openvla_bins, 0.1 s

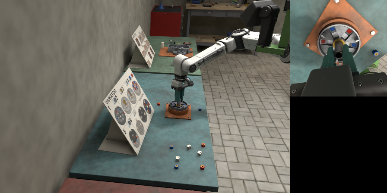R 197 14 1541, -1 89 46, 75 -29 59, 19. Base. Camera 799, 1 -89 -46

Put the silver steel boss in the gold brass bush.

128 129 129 128 128 128 0 128 128 128
